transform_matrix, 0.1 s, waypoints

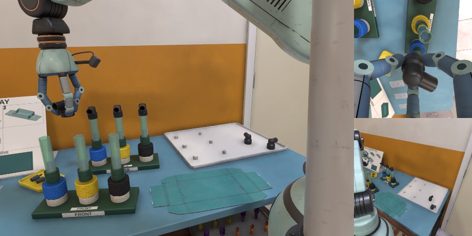R 465 402 278, 0 -3 -100, -59 81 -2, 27, tips 0 -22 146, 19 11 146, -18 10 146. Base. Camera -154 449 406, 82 -50 -28, -53 -85 -3
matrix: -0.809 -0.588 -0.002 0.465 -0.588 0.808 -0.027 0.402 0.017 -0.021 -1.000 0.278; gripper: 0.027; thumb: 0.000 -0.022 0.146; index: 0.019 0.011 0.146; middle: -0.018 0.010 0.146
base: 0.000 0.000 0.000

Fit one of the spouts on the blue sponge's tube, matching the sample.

matrix: -0.713 -0.701 0.006 0.484 -0.701 0.713 -0.016 0.472 0.007 -0.016 -1.000 0.259; gripper: 0.013; thumb: 0.000 -0.010 0.141; index: 0.005 0.002 0.138; middle: -0.003 0.002 0.139
base: 0.000 0.001 0.000
